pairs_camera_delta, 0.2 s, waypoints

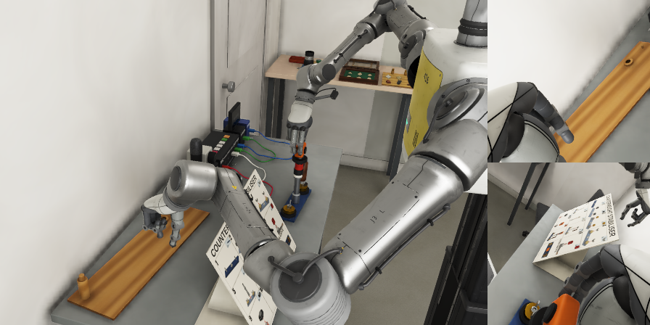R 181 -47 1481, -4 87 48, -40 43 -81, 42, tips 13 16 134, 26 74 134, 8 74 133, -11 47 60. L -183 175 1079, -3 88 47, 77 32 -55, 16, tips 15 -28 135, 17 -73 136, 7 -47 80, -11 -44 71. Base. Camera 1703, 3 -88 -48

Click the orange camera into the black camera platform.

R: position x=-1 y=-1 z=+0 rotation rx=-0.5 ry=+0.0 rz=-0.1 grip=-15 thumb thumb_x=+5 thumb_y=+46 thumb_z=-14 index index_x=-3 index_y=-19 index_z=-6 middle middle_x=-2 middle_y=-18 middle_z=-6 ring ring_x=+0 ring_y=+0 ring_z=+0 | L: position x=-1 y=+0 z=+1 grip=-1 thumb thumb_x=+0 thumb_y=+0 thumb_z=+0 index index_x=+1 index_y=+0 index_z=+0 middle middle_x=+0 middle_y=+0 middle_z=+0 ring ring_x=+0 ring_y=+0 ring_z=+0 | base forward=+0 left=+0 turn_left=+0.0
